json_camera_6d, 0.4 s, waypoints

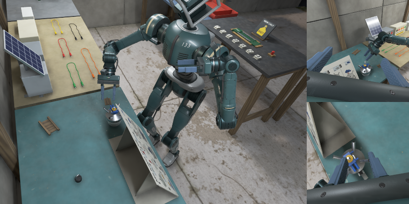R -240 -22 1142, -5 99 10, -99 -4 -13, 46. L 117 -155 919, -99 2 11, 9 -41 91, 110. Base. Camera 983, 12 -71 -70
{"right": {"position": [-0.240, -0.022, 1.142], "rotation": [0.129, 0.101, -0.986, -0.990, -0.039, -0.133], "gripper": 0.046}, "left": {"position": [0.117, -0.155, 0.919], "rotation": [-0.062, -0.912, -0.406, 0.088, -0.411, 0.908], "gripper": 0.110}, "base": [0.000, 0.000, 0.000]}

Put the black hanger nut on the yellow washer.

{"right": {"position": [-0.399, -0.022, 1.124], "rotation": [-0.059, 0.066, -0.996, -0.974, -0.222, 0.043], "gripper": 0.049}, "left": {"position": [0.117, -0.155, 0.918], "rotation": [-0.062, -0.912, -0.406, 0.088, -0.410, 0.908], "gripper": 0.110}, "base": [0.000, 0.000, 0.000]}
